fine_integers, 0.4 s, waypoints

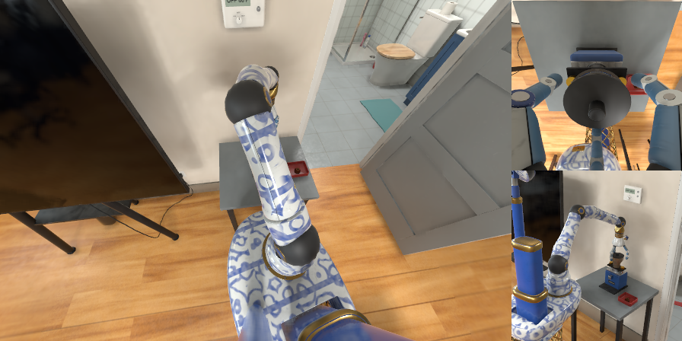R 564 -123 905, -1 1 -100, -67 -74 0, 112, tips 0 -64 147, 55 32 147, -55 32 147. Base. Camera 7 127 1476, 53 -19 -83, -34 -94 0
56406,-12317,90526,-29274,11332,183,11152,0,-6380,14652,5535,3184,14677,-5502,3193,14692,0,0,0

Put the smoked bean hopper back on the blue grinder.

56207,-12408,95086,-29274,11332,182,11262,0,-6445,14641,5580,3216,14668,-5568,3262,14684,-6,5,2
